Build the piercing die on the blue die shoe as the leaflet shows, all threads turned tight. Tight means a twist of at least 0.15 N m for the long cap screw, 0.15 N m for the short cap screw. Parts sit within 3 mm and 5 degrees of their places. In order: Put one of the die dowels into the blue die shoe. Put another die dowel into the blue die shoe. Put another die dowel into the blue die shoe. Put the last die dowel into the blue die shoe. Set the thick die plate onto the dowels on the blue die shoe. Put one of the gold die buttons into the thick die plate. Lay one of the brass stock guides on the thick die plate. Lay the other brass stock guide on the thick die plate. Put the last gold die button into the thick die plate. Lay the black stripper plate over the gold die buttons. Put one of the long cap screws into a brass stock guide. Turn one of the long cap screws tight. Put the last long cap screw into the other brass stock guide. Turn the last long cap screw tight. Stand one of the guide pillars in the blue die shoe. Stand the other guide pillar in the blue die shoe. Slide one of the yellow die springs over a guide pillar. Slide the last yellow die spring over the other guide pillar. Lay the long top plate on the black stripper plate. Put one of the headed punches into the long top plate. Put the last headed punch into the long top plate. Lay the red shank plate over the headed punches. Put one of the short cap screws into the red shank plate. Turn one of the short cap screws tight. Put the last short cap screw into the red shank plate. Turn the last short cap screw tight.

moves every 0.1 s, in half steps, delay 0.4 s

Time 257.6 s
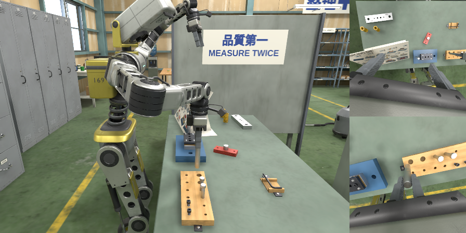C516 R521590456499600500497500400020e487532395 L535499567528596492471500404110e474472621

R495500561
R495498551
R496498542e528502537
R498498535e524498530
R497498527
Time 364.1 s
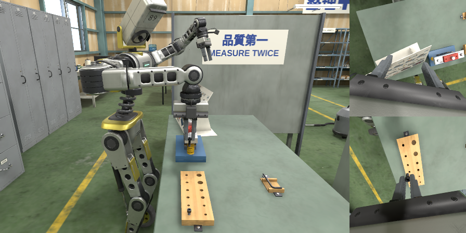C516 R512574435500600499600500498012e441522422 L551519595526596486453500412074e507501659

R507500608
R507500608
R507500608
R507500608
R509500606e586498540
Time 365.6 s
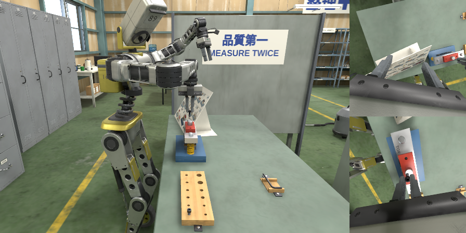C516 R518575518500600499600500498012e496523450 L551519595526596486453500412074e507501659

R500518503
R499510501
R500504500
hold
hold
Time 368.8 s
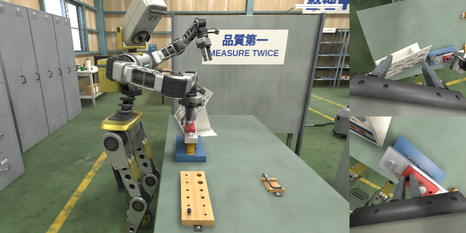C516 R519590524500600500563500422012e498534454 L551519595526596486453500412074e507501659

R500500497500600500500
R500500497500600500500
R502500496500600500500
R502500496500600500500
R502500496499594501500
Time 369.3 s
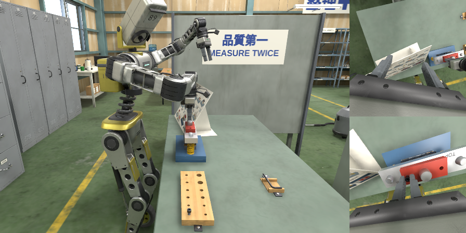C516 R519590524500600500474500404012e498537454 L551519595526596486453500412074e507501659

R502500496499558501500
hold
R500500497499504499500
hold
hold
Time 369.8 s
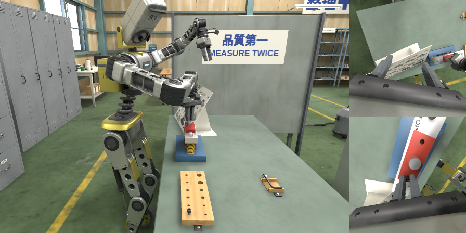C516 R519590524500600501409500459012e497540455 L551519595526596486453500412074e507501659

R502500496499500501510
R502500496499500501506
R500500497
hold
R500500500500492500500
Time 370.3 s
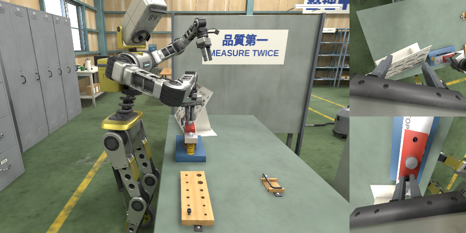C516 R519590524500600501407501463012e497540455 L551519595526596486453500412074e507501659

R500500500500454500500
R500500500500412500500e504478496
R500498500500394500500
R500498500500392500500
R500500500501390499500
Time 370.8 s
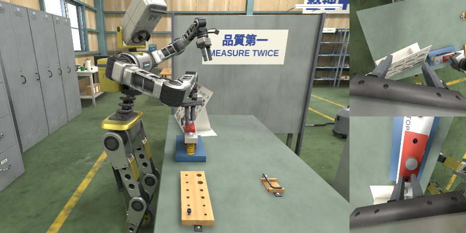C516 R519590523500600500410500456018e497540455 L551519595526596486453500412074e507501659

R500500500501390499500
R500498500500390500500
R500498500500390500500
R500500500500392500500
R500500500500392500500
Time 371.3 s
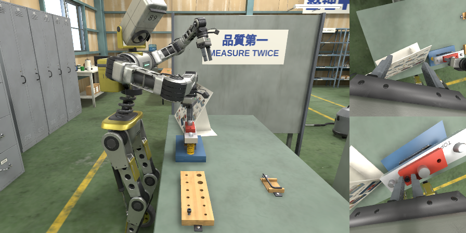C516 R519590523500600500489500401018e498535454 L551519595526596486453500412074e507501659

R500500500500390500500
R500498500500390500500
R500498500500390500500
R500500500500390500500
R500500500500392500500e503482500
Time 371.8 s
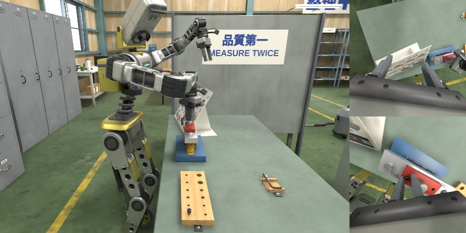C516 R519589523500600500580500440018e499532454 L551519595526596486453500412074e507501659

R500500500500392500500
R500498500500390500500
R500498500500390500500
R500500500500390500500
R499500501500390500500
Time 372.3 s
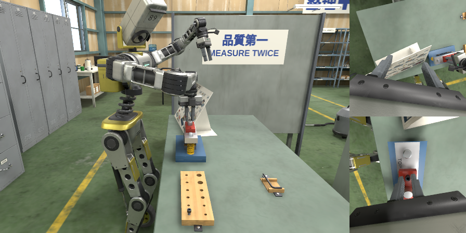C516 R519589523500600500592500538018e499528454 L551519595526596486453500412074e507501659

R499500501500392500500
R500500500500392500500
R501498499500390500500
R501498499500398500500
R500500500500438500500
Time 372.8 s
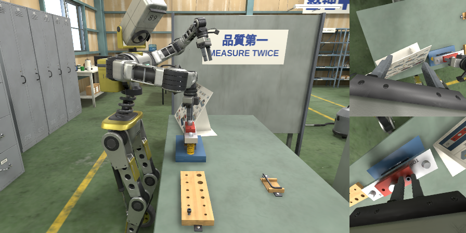C516 R519589524500600500513500599018e499527454 L551519595526596486453500412074e507501659

R500500500500478500500
hold
R500500500500500500482
hold
hold
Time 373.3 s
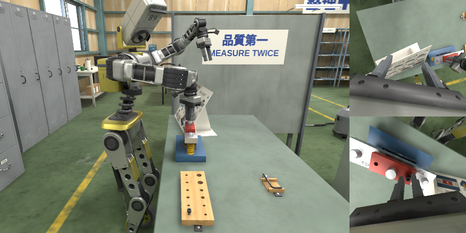C516 R519589523500600500438500579018e499526454 L551519595526596486453500412074e507501659

hold
R501500499500508500500
R501500499500548500500
R501500499500588500500
R501500499500606500500e500498500
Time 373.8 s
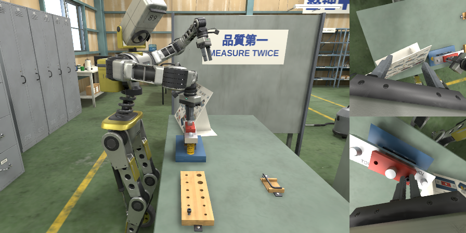C516 R518589523500600500438500578011e499526454 L551519595526596486453500412074e507501659

R501500499499610501500
R501500499499612501500
R503500497500612500500
R502500496499610499500
R502500496499610499500
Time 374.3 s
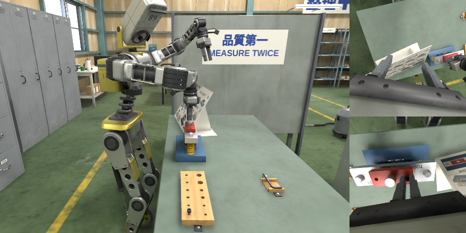C516 R518589524500600500508500600011e500526454 L551519595526596486453500412074e507501659

R502500496500612500500
R502500496499612501500
R500500494499612501500
R500500494497610500500
R500500494497610500500
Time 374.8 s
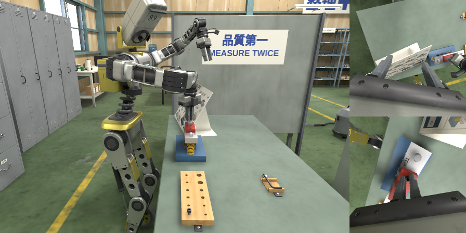C516 R519589524500600501590500543011e499529454 L551519595526596486453500412074e507501659

R499500496499612501500
R497500494499612501500e499504499
R497500494499610501500
R496502496499610501500
R497502497499612501500
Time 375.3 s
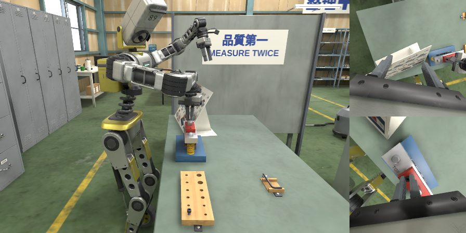C516 R519589524500600501583500444011e499532454 L551519595526596486453500412074e507501659

R497502497500612503500
R497502497500610503500
R496502498499610501500
R496502498499610501500
R496502498501610501500
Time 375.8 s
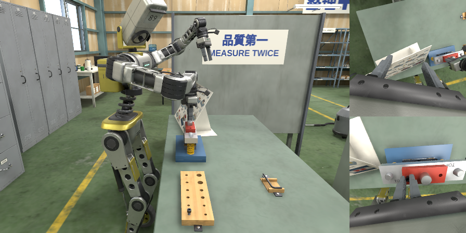C516 R519589524501600500493501400011e498535454 L551519595526596486453500412074e507501659

R497502500501602501500e497508500
R497500500500564503500
hold
hold
R499500501500500500500
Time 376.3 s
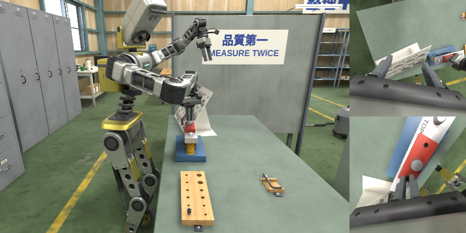C516 R519589523501600500411501454011e497538454 L551519595526596486453500412074e507501659

hold
hold
R499500501500500500510
R499500501500500500508
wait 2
R501500499500492500500
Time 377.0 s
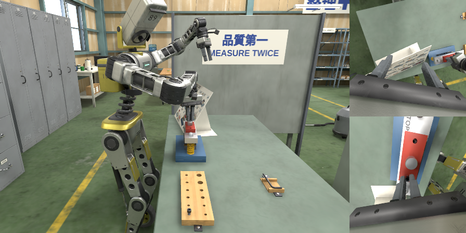C516 R519589523500600500407500463021e497538454 L551519595526596486453500412074e507501659

R500500500500452500500
R500500500500412500500
R500500500500394500500
R501500499500392500500
R501500499500392500500
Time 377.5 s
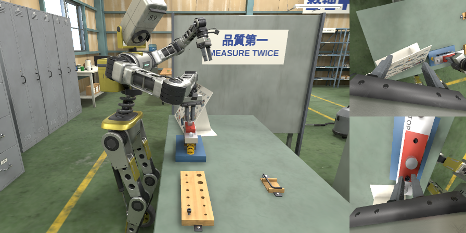C516 R519589523500600500414500449019e498538454 L551519595526596486453500412074e507501659

R500500500500390500500
R499500501500390500500
R500500500500390500500
R500500500500390500500
R500500500500392500500
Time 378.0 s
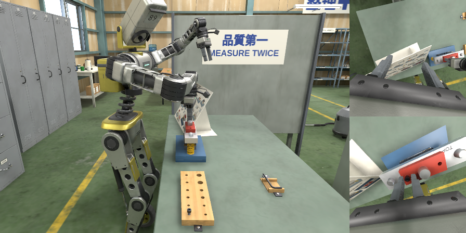C516 R519589523500600500499500400019e498535454 L551519595526596486453500412074e507501659

R500500500500390500500e502482496
R500500500500390500500
R500500500500392500500
R500500500501390501500
R500500500501390501500
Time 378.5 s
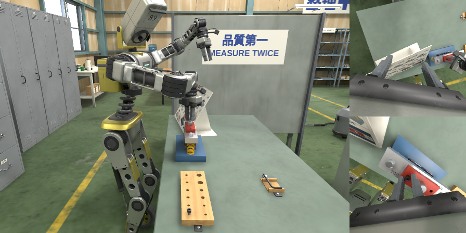C516 R519589523500600500586500449019e499531454 L551519595526596486453500412074e507501659

R500500500500392500500
R500500500500390500500
R500500500500390500500
R500500500500392500500
R500500500500390500500
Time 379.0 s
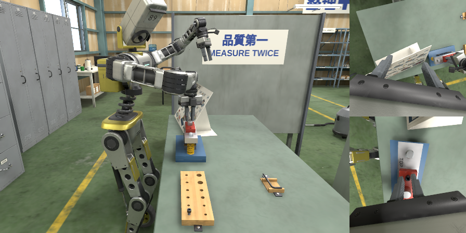C516 R519589523500600500588500548019e499529454 L551519595526596486453500412074e507501659

R500500500500390500500
R500500500500392500500e500486497
R500500500500390500500
R500498500500398500500
R500500500500438500500
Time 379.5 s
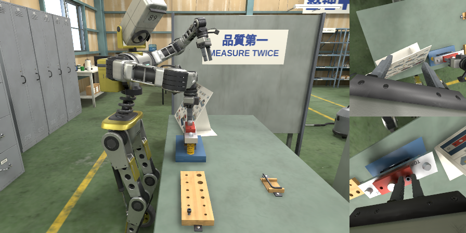C516 R519589523500600500503500600019e499527454 L551519595526596486453500412074e507501659

R500500500500478500500
hold
R500500500500500500482
hold
hold
